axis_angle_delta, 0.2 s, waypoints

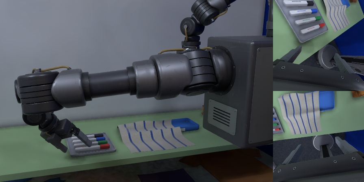R 457 13 277, 0 0 -100, 0 -100 0, 110. L 446 487 71, 14 -66 -74, -72 -58 38, 110. Base. Camera -603 712 524, 89 -39 -23, -40 -92 1

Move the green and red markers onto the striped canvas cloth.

right position: 0.0 0.0 0.0
left position: 2.8 -3.9 -0.6; rotation: 0.11 -0.38 -0.92 13.1
base: 0.0 0.0 0.0
